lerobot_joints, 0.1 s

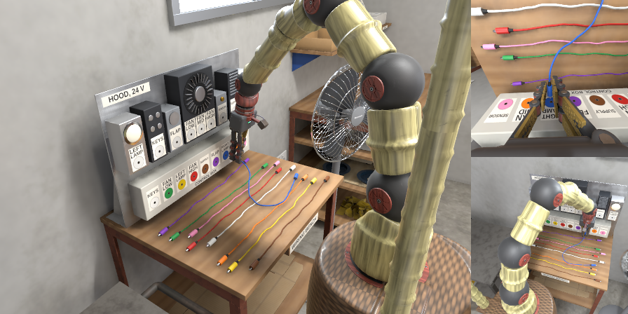R joints 23 15 26 92 8 36 -29, 610 -221 86, 20 1 -98, 0 100 1, 11. Torso joints 166. Camera -63 692 679, 53 -71 -47, -81 -58 -4
{"j1.pos": 23.1, "j2.pos": 15.0, "j3.pos": 26.0, "j4.pos": 92.4, "j5.pos": 8.2, "j6.pos": 36.2, "j7.pos": -29.2, "grip.pos": 9, "t1.pos": 165.8}

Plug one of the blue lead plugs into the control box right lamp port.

{"j1.pos": 23.0, "j2.pos": 14.9, "j3.pos": 26.0, "j4.pos": 92.5, "j5.pos": 8.1, "j6.pos": 36.2, "j7.pos": -29.0, "grip.pos": 0, "t1.pos": 165.8}
